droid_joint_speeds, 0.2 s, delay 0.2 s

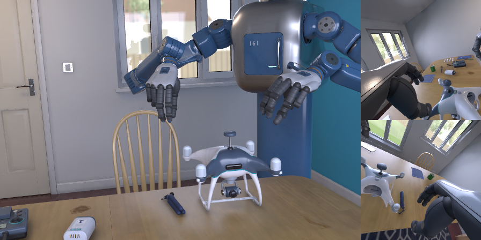R joints 45 49 -46 128 45 -85 43, 645 -183 1044, 1 0 -100, 96 29 1, 60, tips 21 26 176, 34 107 178, 9 108 178, -14 57 93, -30 55 84. L joints 7 53 -19 140 23 -56 57, 618 204 1062, 39 -36 -85, -90 4 -43, 75, tips 21 -18 177, 34 -115 178, 9 -115 178, -14 -57 94, -30 -56 84. Torso joints 449. Camera 1795 621 1283, -82 -54 -18, -54 84 -4

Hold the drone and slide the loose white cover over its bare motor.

done
